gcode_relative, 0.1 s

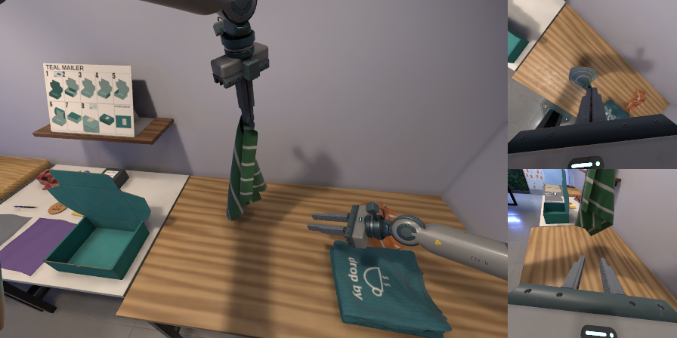R 573 -136 1085, 34 80 -50, 92 -38 1, 37. L 652 99 1419, 20 -6 -98, 73 -65 18, 2. Base. Head 8 40. Camera 141 10 1666, 76 11 -64, 14 -99 0

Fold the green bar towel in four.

T2 G91 G1 X0.0 Y0.0 Z0.0 A0.0 B0.0 C0.0 S2.0
